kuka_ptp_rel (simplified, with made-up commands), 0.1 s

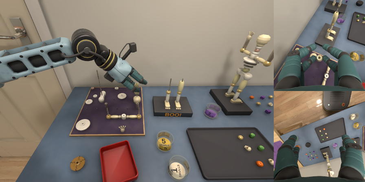R joints 162 45 -125 85 -45 115 125, 381 -280 298, 0 0 -100, 0 100 0, 112, tips 19 -66 131, 19 66 131, -19 66 131, -19 -66 131. L joints 120 66 -103 115 -74 55 -88, 516 160 131, 47 -50 -73, -73 -68 0, 14, tips 19 15 131, 19 -15 131, -19 -16 132, -19 16 132. Torso joints 448. Base. Head 20 37. Camera 134 30 403, 75 27 -61, 34 -94 0

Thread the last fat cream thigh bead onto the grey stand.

L: PTP_REL {A1 -1.03, A2 -4.26, A3 1.98, A4 -4.91, A5 3.28, A6 1.67, A7 -4.49}
